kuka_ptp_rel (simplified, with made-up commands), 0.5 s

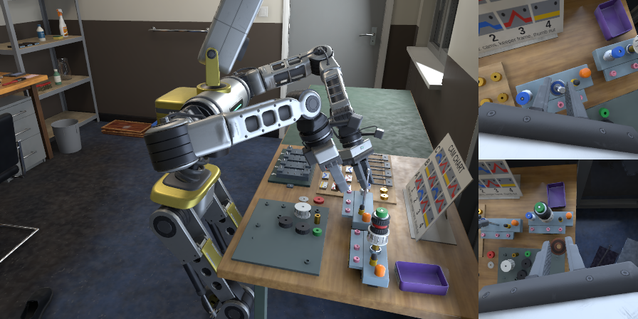R joints 131 67 -114 120 -86 72 38, 446 -252 280, 46 12 -88, 26 -96 0, 25. L joints 111 24 -122 103 -102 46 58, 510 42 138, 43 -23 -87, -47 -88 0, 25. Torso joints 358. Base. Camera 472 -1044 703, -29 86 -43, 95 32 -2

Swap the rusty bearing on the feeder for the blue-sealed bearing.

R: PTP_REL {A1 0.10, A2 -0.05, A3 0.08, A4 -0.08, A5 0.14, A6 0.12, A7 -0.04}
R: GRIP(13.1)
L: PTP_REL {A1 -5.46, A2 -2.10, A3 -3.34, A4 -2.24, A5 -7.86, A6 -3.89, A7 5.29}
L: GRIP(12.7)
SET_torso({t1 -1.0})
